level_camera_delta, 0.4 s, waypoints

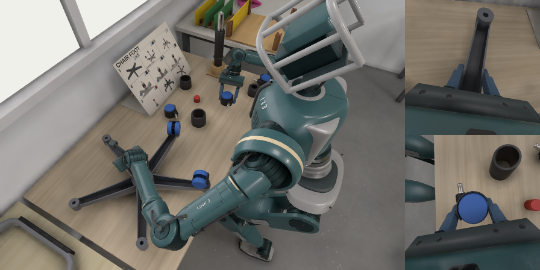R 123 862 888, -17 85 -49, -94 1 35, 60. L -325 899 570, -46 76 46, 70 -1 71, 41. Base. Camera 955, 0 79 61, 100 0 0

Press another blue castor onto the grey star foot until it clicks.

R484491487508493511490 L513500511500516500490
